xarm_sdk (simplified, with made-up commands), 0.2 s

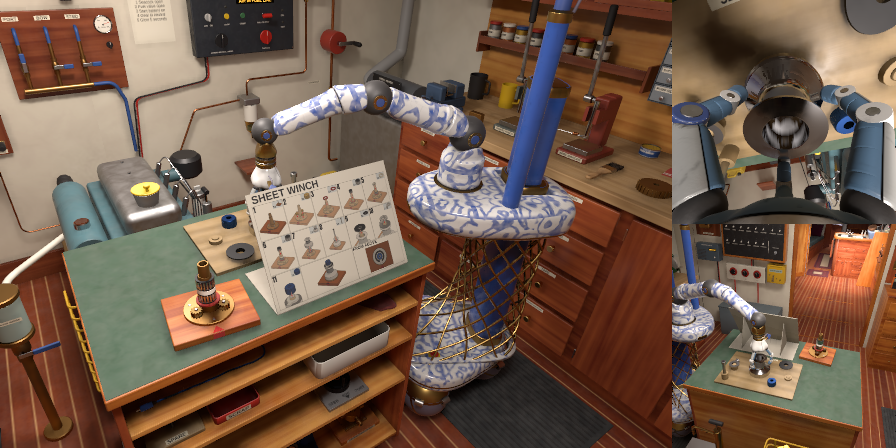R 697 137 78, 3 0 -100, 96 -26 2, 90, tips 0 -53 147, 46 27 147, -46 26 146. Base. Camera 589 1371 793, -7 -85 -53, -100 6 3
arm.set_servo_cartesian([697.0, 136.6, 78.4, 178.6, -0.4, 74.7])
arm.set_gripper_position(540)
arm.move_thumb(0.0, -53.3, 146.7)
arm.move_index(46.2, 26.6, 146.6)
arm.move_middle(-45.7, 26.4, 146.4)
base.move(0.0, 0.0, 0.0)

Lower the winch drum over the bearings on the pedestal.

arm.set_servo_cartesian([697.1, 136.7, 78.8, 178.6, -0.5, 74.7])
arm.set_gripper_position(407)
arm.move_thumb(0.0, -41.4, 146.7)
arm.move_index(36.0, 20.4, 146.6)
arm.move_middle(-35.4, 20.3, 146.4)
base.move(0.0, -0.1, 0.0)
